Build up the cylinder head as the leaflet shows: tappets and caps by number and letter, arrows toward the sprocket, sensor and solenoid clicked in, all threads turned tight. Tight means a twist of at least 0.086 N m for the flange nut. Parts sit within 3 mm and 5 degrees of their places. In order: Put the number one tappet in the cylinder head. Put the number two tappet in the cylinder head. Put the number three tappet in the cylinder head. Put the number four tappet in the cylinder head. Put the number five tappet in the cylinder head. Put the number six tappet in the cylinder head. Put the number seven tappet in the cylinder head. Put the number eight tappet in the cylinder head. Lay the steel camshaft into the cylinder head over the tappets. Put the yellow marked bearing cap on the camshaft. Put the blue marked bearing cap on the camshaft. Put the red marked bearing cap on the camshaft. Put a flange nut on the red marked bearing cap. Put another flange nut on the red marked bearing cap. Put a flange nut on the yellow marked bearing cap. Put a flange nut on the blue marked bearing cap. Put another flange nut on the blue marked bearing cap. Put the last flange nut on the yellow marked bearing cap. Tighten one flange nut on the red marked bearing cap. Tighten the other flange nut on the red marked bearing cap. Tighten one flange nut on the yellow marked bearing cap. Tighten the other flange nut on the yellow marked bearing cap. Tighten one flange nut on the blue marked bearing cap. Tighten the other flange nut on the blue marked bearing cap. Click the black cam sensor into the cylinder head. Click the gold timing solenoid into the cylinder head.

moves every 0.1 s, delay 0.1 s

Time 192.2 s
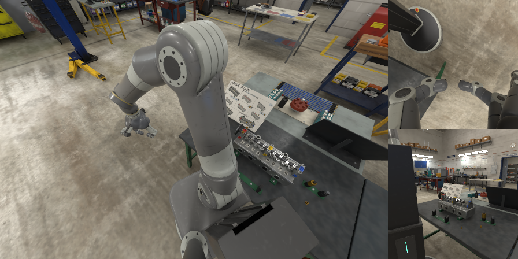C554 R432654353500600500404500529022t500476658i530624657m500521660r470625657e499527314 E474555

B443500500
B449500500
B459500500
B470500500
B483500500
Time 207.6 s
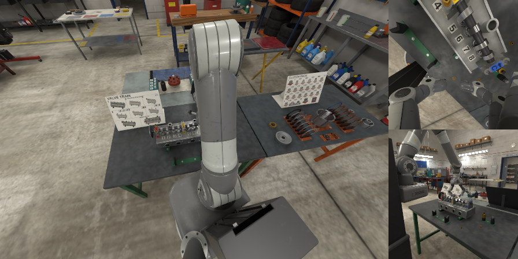C554 R522679379508600498549498587024t500475658i530625657m500523660r470624657e513530323 E474555

R549522481501509503500
R543532484501509503500
R537539486501508503500
R528547489501506502500
R520552492502505501500
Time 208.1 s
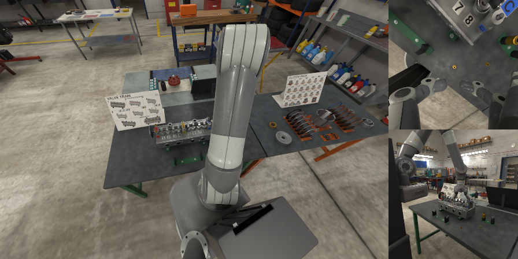C554 R547693369501600498562500578024t500475658i530625657m500523660r470624657e530535331 E474555

R510554496
R503554499
R499548500501500500500
R498539500
R499526501
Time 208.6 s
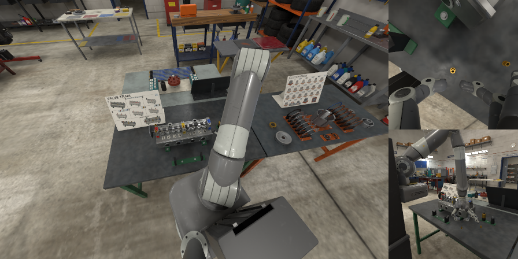C554 R553722366500600499566501575024t500475658i530625657m500523660r470624657e546556351 E474555

R499515501
R500507501
hold
R500500499
hold
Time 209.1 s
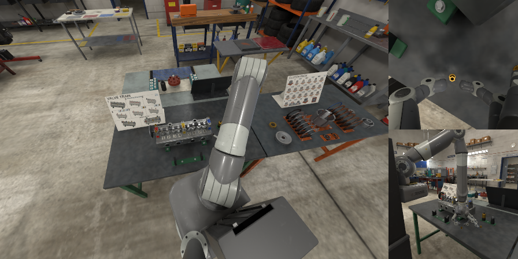C554 R553731367500600500566500575024t500475658i530625657m500523660r470624657e549563356 E474555

hold
hold
R500506500
R500511499500501500500
R500512499
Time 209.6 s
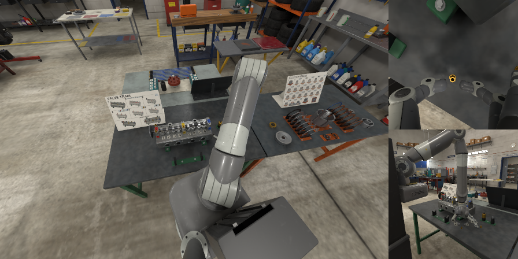C554 R553732367500600500566500575024t500475658i530625657m500523660r470624657e549564357 E474555

R500511500
R500509500
R500507501
R499504500
hold
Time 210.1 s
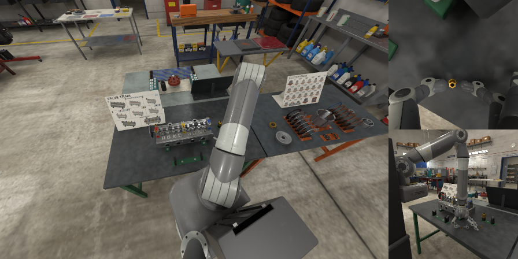C554 R553737367500600500567500575024t500475658i530625657m500522660r470624657e551569359 E474555

Rt500505500m500495500
R500501500
R500501500
Rt500503501m500496501
Rt500502501m500496501
Rt500503501m500496501
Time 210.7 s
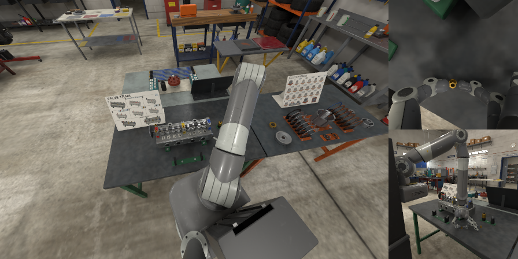C554 R553737367500600500567500575014t500480657i530625657m500517660r470624657e551570360 E474555

Rt500503500m500495500
Rt500500499m500499499
Rt500501499i500496504m500496498r500496504
Rt500501498i500493506m500496497r500493506
Rt500502499i500493506m500495498r500493506
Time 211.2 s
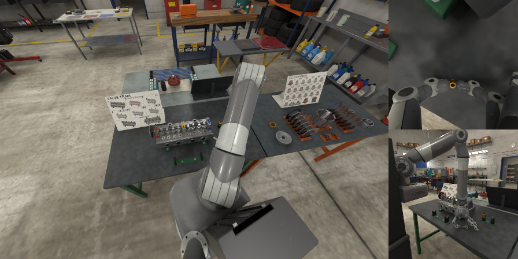C554 R553737367500600500567500575010t500481657i530623658m500514660r470623658e551570359 E474555

Ri500492506r500492506
Ri500492506r500492506
hold
Rt500503499i500492506r500492506
R499499498
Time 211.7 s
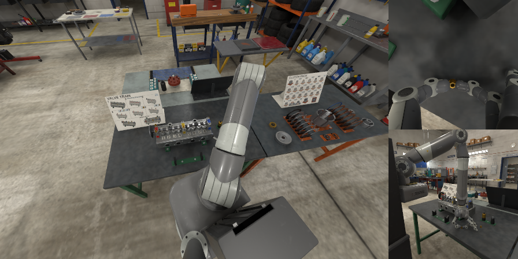C554 R553737367501600501567498575009t500481657i530617663m500514660r470617663e551569359 E474555

R499495498i500492506r500492505
R498488499i500492505r500492505
R498478502499498501500i500494504r500492505
R497465507499493501500i500496502r500492505
R493453512499487500500i500496502r500492504
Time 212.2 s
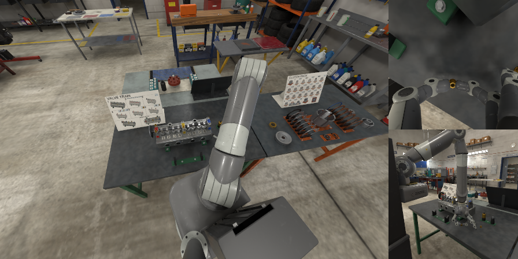C554 R552729367500600501565499576009t500482657i530607670m500514660r470606670e549564357 E474555

R490446517499482500500
R488444520499479500500i500496502
R488443521500479500500i500496502
R488443521500479500500
R487446522499478500500
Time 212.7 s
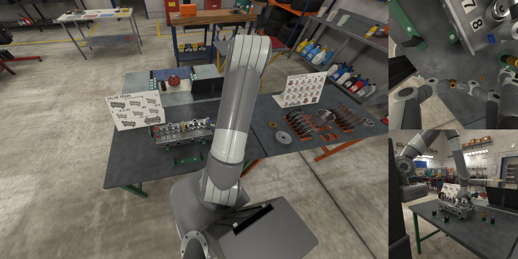C554 R546699377500600501534499594009t500482657i530601673m500514660r470599674e536542340 E474555

R484451527499477500500
R481465534499477500500
R477485541499477500500
R476502541499480500500e500515523
R479511536500484500500
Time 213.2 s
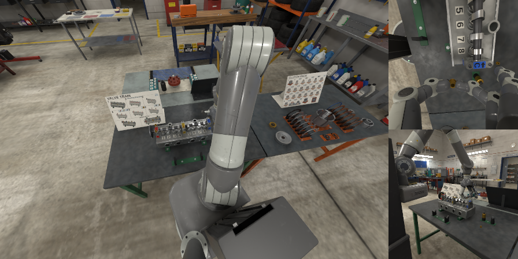C554 R536681395500600500491500600009t500482657i530600674m500514660r470599674e530535331 E474555

R486513524500490500500
R492512512501495500500
R497509504501498501500
hold
R501501500
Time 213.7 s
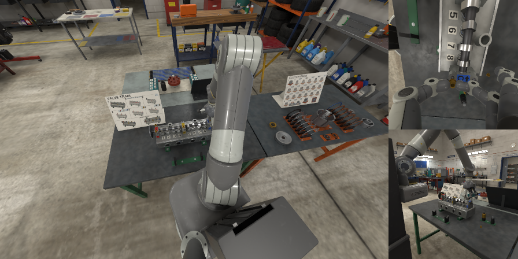C554 R531687404500600500477500597009t500482657i530600674m500514660r470599674e531542341 E474555

hold
R500501500
hold
hold
hold
hold
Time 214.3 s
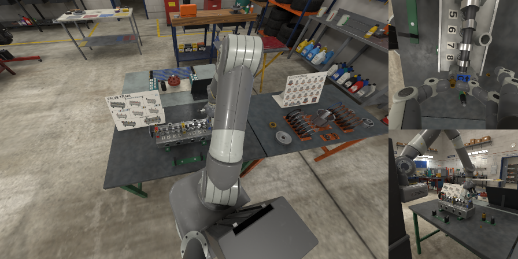C554 R531688404500600500477500597009t500482657i530600674m500514660r470599674e531542341 E474555

R500503499
R500506499
R499507499
R499506500
R500505500
R500504500500503500500
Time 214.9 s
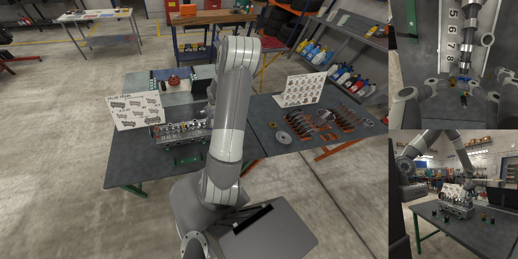C554 R531690404500600500477500597009t500482657i530600674m500514660r470599674e531543343 E474555

R500502499500517500500
R500500499500532500500
R500500500500539500500
R500500500500540500500
R500500500500540499500
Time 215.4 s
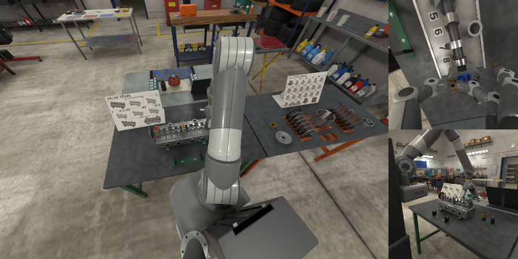C554 R531691404499600500518500598009t500482657i530600674m500514660r470599674e527544344 E474555

R500500500500537499500
R500500500500524500500
R500500500500510500500
R500500500500503500500
hold
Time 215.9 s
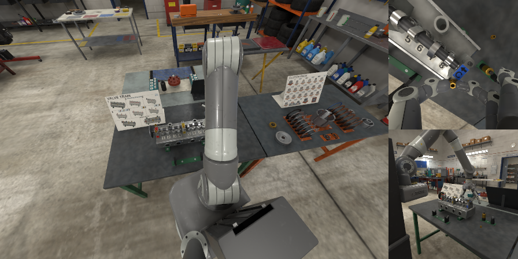C554 R531691404500600500567500575009t500482657i530600674m500514660r470599674e520544344 E474555

hold
Rt500501500m500497499
Rt500501500m500499500
Rt500498500m500502500
Rt500497500m500503500
R500500500t500495500m500504500
Rm500504500
Rt500498500i500510494m500504500r500510494
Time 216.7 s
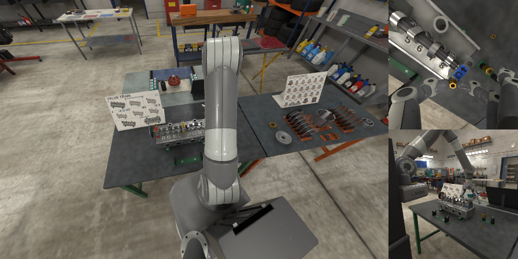C554 R531691404500600500567500574015t500479657i530600674m500517660r470599674e520544344 E474555

Ri500516490r500515491
Ri500518488r500515490
Ri500514490r500512492
R500497500i500509493r500509494
R500492500i500506495r500506496
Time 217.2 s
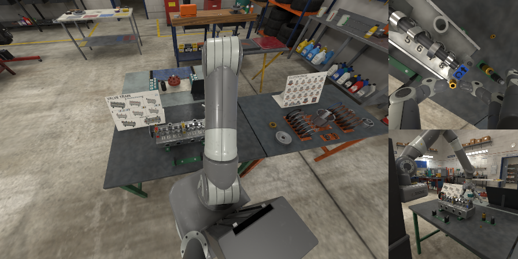C554 R531691404500600500567500574021t500477657i530618662m500521660r470615664e520544344 E474555

R500487499r500506495
R500486499
R500489500
hold
hold
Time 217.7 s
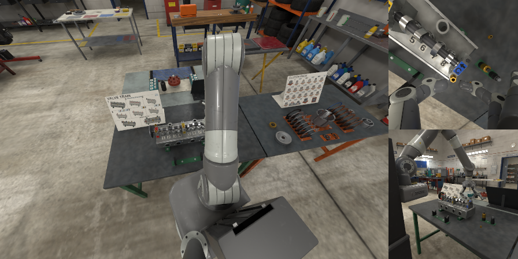C554 R531685404500600500567500574021t500477657i530624658m500521660r470624657e520541340 E474555

hold
hold
R505497500500501500500t500498500m500502500
R513496499500503500500
R527503499500507500500
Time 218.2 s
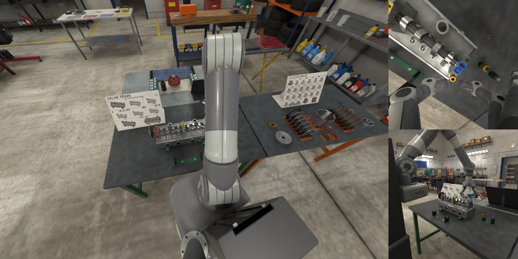C554 R532685404500600500567500574021t500477657i530624657m500521660r470624657e520541340 E474555

R539514498500511500500
R543529498500513500500
R540542499500514500500
R537548499500514500500
R536549499501514500500
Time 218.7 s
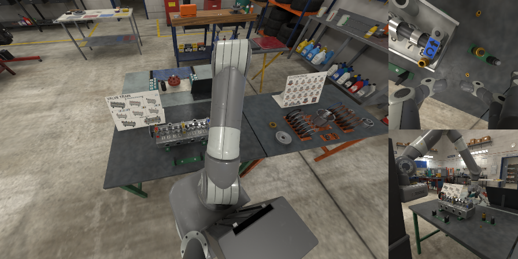C554 R551696403500600499581500559024t500475657i530624657m500523660r470624657e529548348 E474555

R536549498501514500500
R535548498501514500500
R529542499501512499500
R522535499501509499500
R513524499
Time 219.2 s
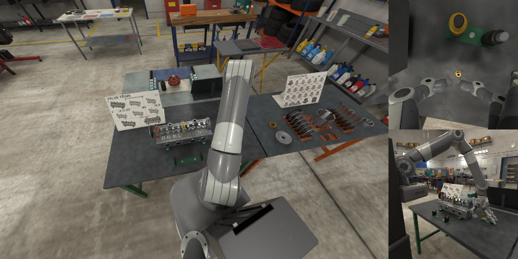C554 R570723402499600499593501536024t500475657i530624657m500523660r470624657e542568361 E474555

R505515500
R501507500501501499500
hold
R500500500
R500500501
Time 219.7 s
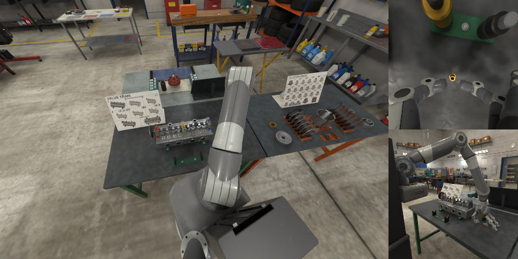C554 R574730402500600500595500531024t500475657i530624657m500523660r470624657e546575364 E474555

hold
R499500500
hold
hold
R500505500
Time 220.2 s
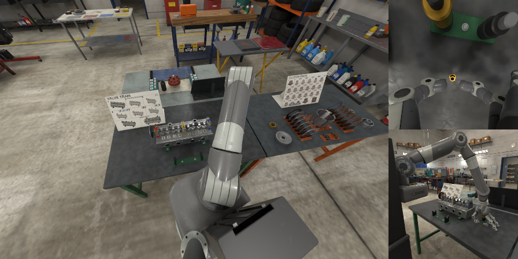C554 R573731402500600500595500531024t500475657i530624657m500523660r470624657e545575364 E474555

R500511499500499500500
R500513499
R500511500
R499509500
R500507500
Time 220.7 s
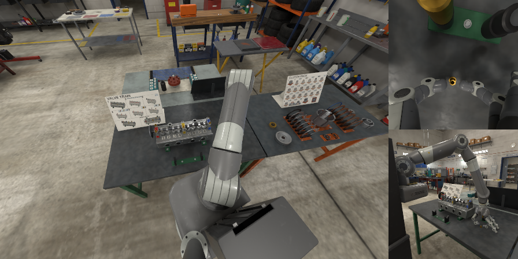C554 R573736402500600500595500532024t500475657i530624657m500523660r470624657e547579365 E474555

R500504499
hold
R500501500t500500501
R500501500t500505501m500496501
hold
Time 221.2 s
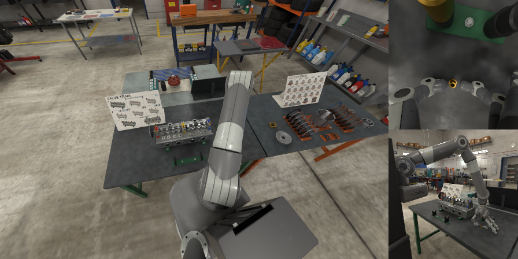C554 R573737402500600500595500532024t500475657i530624657m500522660r470624657e547580366 E474555

Rm500495500
Rt500504500m500495500
Rm500495500
Rt500503500m500495500
Rt500503500m500499500
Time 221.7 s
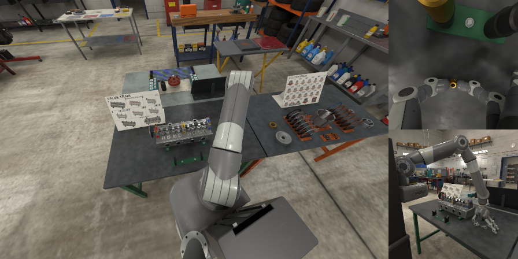C554 R573737402500600500595500532011t500481658i530624657m500515660r470624657e547580366 E474555

Rt500500499i500499501m500498499r500499501
Rt500501499i500493506m500496498r500495505
Rr500493506
Rt500502499i500492506m500495498r500493506
Ri500492506r500492506
Ri500492506r500492506
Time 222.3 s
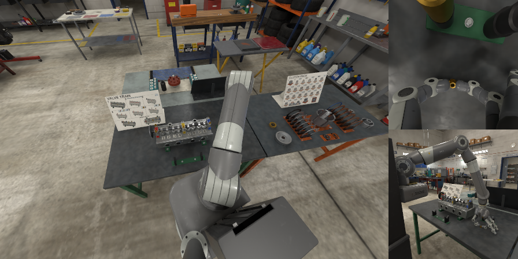C554 R573737402501600500595499532010t500481657i530619662m500514660r470619661e547580366 E474555

R499501499500500501500
Rt500503499i500492506r500492506
hold
Ri500492505r500492505
R498499499
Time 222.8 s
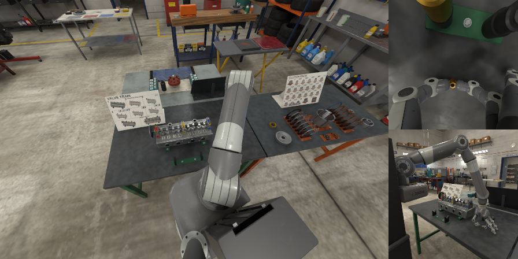C554 R574737402502600501595498532010t500481657i530615665m500514660r470615665e547579366 E474555

R498493499i500492505m500495498r500492505
R497485499i500492505r500492505
R496475501499498502500i500492505r500492505
R489462504499495501500i500493504r500493504
R481452507500493500500
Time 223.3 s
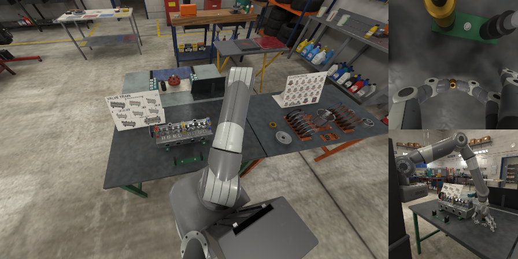C554 R573730402500600500594500533009t500482658i530605671m500514660r470605671e545574363 E474555

R475448509500492500500
R474448509499491500500e479465479
R475447509499490500500e480467478
R474448509499490500500
R468452511499490500500
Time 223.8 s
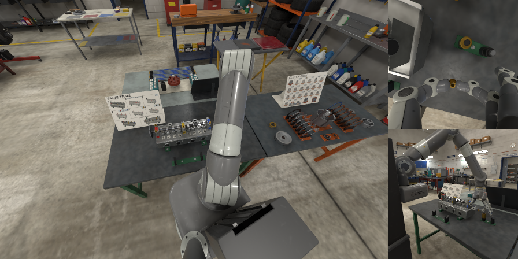C554 R560702406500600501588499548009t500482658i530601674m500514660r470601673e534554353 E474555

R462460513499490500500
R456473516499490500500
R452488517499490501500
R457498516499492501500
R466504512500494500500
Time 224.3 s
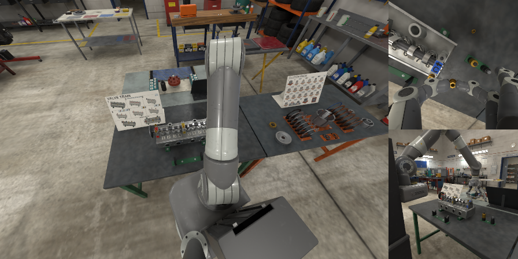C554 R539684414500600501577500564010t500482658i530601674m500514660r470601673e522545346 E474555

R480507507500497500500
R492508503
R498506501
R500503500
hold
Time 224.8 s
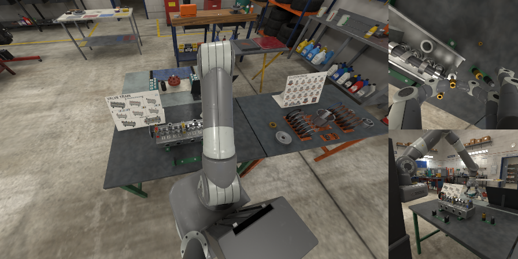C554 R528687418500600500573500568010t500482658i530601674m500514660r470601673e517549348 E474555

hold
R500501500500499500500
hold
hold
hold
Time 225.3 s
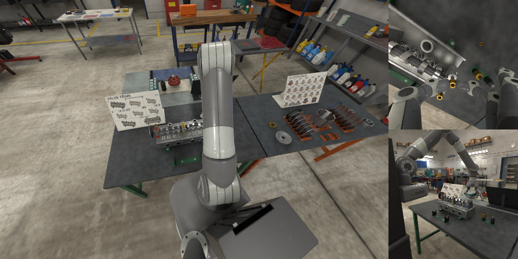C554 R529688417500600500573500569010t500482658i530601674m500514660r470601673e517549348 E474555

R500503500
R500506500
R500507500
R499505500
R499504500
R500504500500503500500
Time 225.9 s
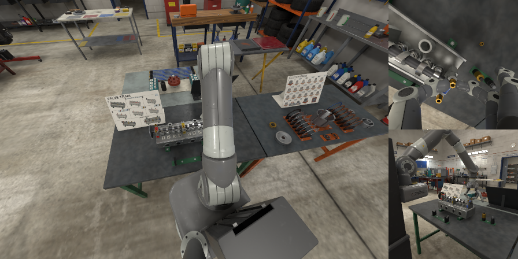C554 R528690417500600500573500569010t500482658i530601674m500514660r470601673e517550350 E474555

R500502500500518500500
R500501499500533500500
R500501499500539500500
R500501499500540500500
R500501499500540500500
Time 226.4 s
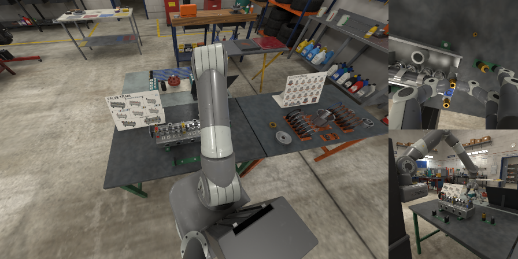C554 R529691417500600500595500533010t500481658i530601674m500514660r470601673e512551350 E474555

R500501500500537500500
R500500500500524500500
R500500500500510500500
hold
hold
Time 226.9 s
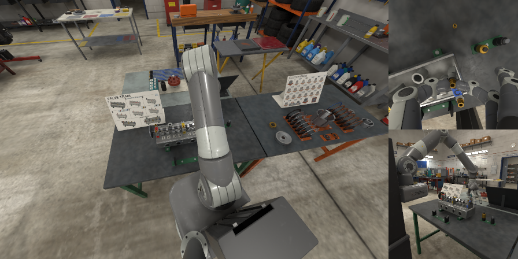C554 R529691417500600500598500479010t500481658i530601674m500514660r470601673e506553350 E474555

hold
hold
R500501500
R500501501
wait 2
Rt500501500m500497499
Rt500499500m500500501
Rt500498500m500502500
Rt500497500m500503500
R500500500t500496500m500504500
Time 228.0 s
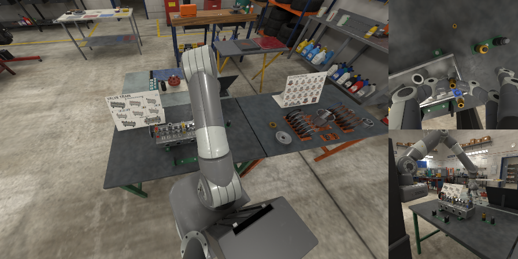C554 R528691418500600500598500480012t500480658i530601674m500515660r470601673e506553351 E474555

Rt500496500m500504500
Rt500498500i500512493m500504500r500511493
Ri500516490r500516490
Ri500516489m500502500r500518488
Ri500513490r500513490
